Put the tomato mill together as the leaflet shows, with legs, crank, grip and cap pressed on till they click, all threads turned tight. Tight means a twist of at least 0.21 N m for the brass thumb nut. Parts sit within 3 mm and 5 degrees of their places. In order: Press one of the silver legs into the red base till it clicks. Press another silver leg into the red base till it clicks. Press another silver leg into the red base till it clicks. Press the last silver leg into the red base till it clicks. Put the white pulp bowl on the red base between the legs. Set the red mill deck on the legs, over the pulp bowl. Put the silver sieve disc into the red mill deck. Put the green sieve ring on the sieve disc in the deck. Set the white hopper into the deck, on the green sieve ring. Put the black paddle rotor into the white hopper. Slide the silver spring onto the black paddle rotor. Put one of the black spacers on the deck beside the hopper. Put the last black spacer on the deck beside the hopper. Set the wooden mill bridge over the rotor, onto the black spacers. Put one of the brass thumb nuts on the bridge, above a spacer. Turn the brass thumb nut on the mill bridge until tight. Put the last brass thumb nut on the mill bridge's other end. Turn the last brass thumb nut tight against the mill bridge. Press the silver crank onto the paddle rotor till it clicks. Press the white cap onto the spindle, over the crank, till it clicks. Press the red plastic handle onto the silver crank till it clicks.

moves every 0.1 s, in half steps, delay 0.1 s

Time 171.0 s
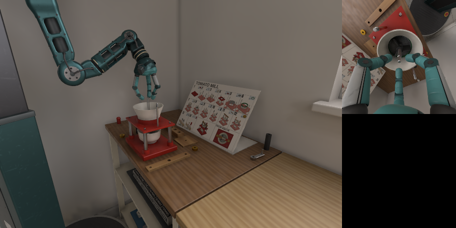C519 R475543442503600501416502554036t500473653i523513653m477513653e407517422

R499482579491476505500
R499494595491470507500i501500500m499500500
R501506595495468505500
R504518586500468502500
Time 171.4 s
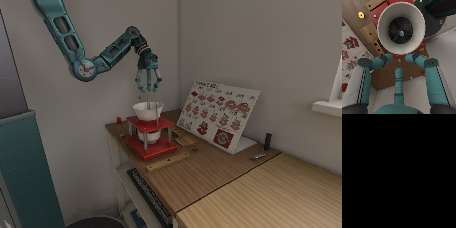C519 R475540461499600495406501535036t500473653i523513653m477513653e415514432

R505530576504466499500
R505540566508466497500t500499500
R502552560508470497500
R498564557506472497500
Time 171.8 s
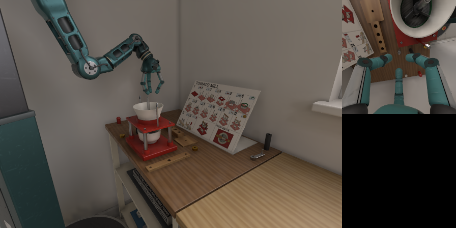C519 R476546475501600497401501514037t500473653i523513653m477513653e415513435

R492576556504476497500
R487584550502482500500i501501500m499501500
R483588541502482500500
R484586530502478500500
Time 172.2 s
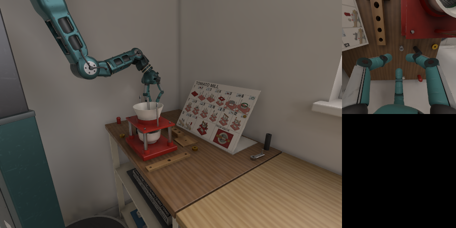C519 R474565487502600499400502495039t500473653i524514653m476514653e413513436

R486584516502474502500
R487580506500470502500
R489576495500468502500
R493570493502468502500t500499500
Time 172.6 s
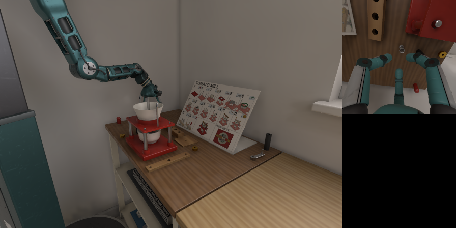C519 R471582489500600499403500474039t500473653i524514653m476514653e412513436

R495552493502476500500
R495532495502486500500
R497514496502492500500
R500504498
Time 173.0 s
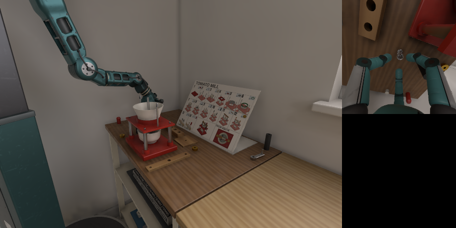C519 R470590488500600500407500462040t500472653i524514653m476514653e412514434

hold
R500500500
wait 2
R502508498
R501520496
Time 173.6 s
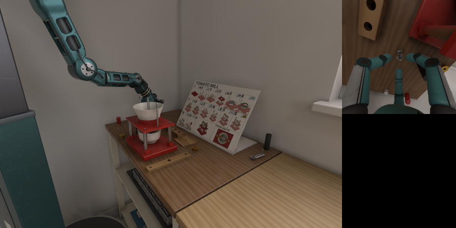C519 R470591488500600500408500462040t500472653i524514653m476514653e412514434

R501536496
R502546498t500503500i497498500m503498500
R502542498t500509500i492495500m508495500
R500528500t500512500i489494500m511494500
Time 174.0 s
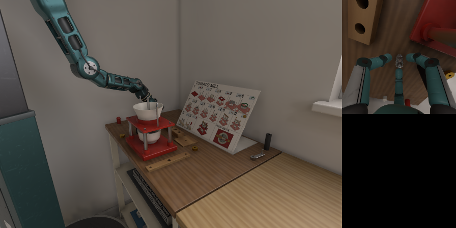C519 R470600487500600500408500462033t500475653i522512653m478512653e414513437

R498512500500500500500t500512500i489494500m511494500
R498504500t500503499i495497498m505497498
Rt500508496i489493494m511493494
Rt500514492i481489488m519489488
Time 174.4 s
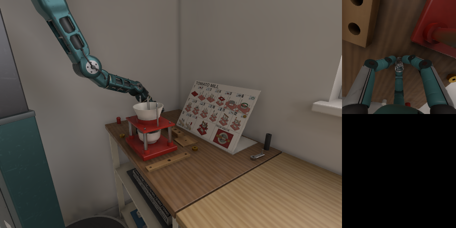C519 R470601487500600500408500462016t500483652i514508653m486508653e415512437

Rt500517491i479488486m521488486
Rt500515492
hold
hold
hold
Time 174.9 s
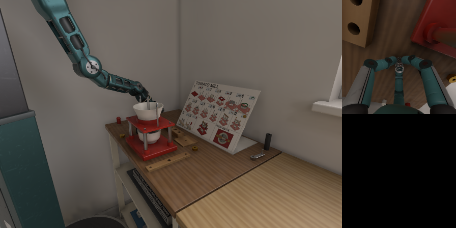C519 R470601487500600500408500462014t500485651i513508652m487508652e415512437

R500498500
R500486500
R500472500
R500452500
R496434499
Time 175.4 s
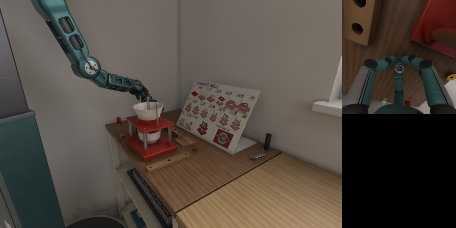C519 R470597487500600500408500462014t500485651i513508652m487508652e413513435

R485424492500502500500
R470424486500504500500
R453424478498506500500
R438424472498506500500
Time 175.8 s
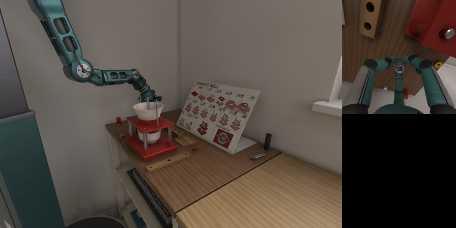C519 R466581485500600500407501464014t500485651i513508652m487508652e405516428

R431424469500508500500
R431426467500510502500
R438430464498510502500
R450432462498510502500
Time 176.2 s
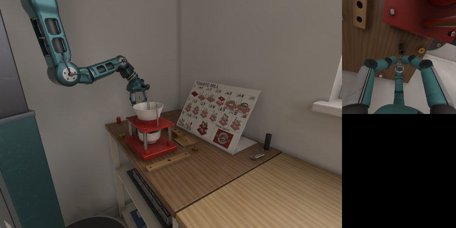C519 R453567480501600500405501468014t500485651i513508652m487508652e399517420

R470436460498512502500
R488438455500514500500
R505442451500516500500
R521446447498518500500
